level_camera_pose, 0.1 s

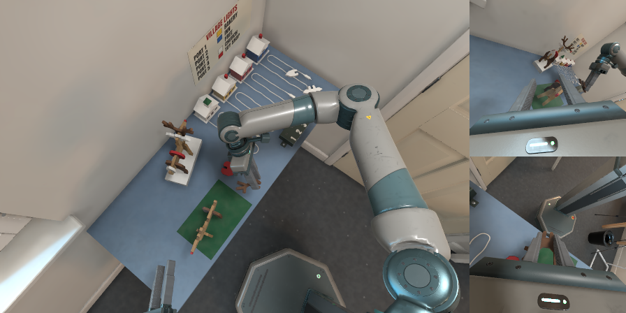R 77 945 208, 33 85 -40, -20 -36 -91, 31. L -205 920 -64, 1 33 94, 59 -76 26, 62. Base. Camera 1119, 1 95 30, 100 -1 0
R519736302533585460480464409031 L449730234501533594559424526062 B500500500

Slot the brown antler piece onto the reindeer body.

R514730296525587458497457410021
